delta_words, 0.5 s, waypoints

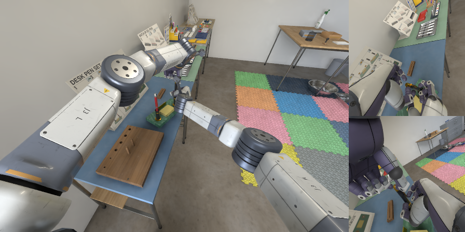R 5 454 680, -56 44 70, 78 0 63, 7, tips 18 31 107, 18 63 108, 6 43 74, -9 40 66, -21 39 59. L 4 398 676, -1 100 -2, 47 -2 -88, 9, tips 18 -30 107, 17 -64 108, 6 -43 74, -9 -40 66, -21 -39 60. Head 12 44. Camera 1350, 0 69 72, 100 0 0

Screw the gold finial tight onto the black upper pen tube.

R right 0 tipaway 0 close 6t500504498i501493498m500500500r500500500l499500499 L right 0 close 1t500501500i500500500m500500500r500500500l500500500
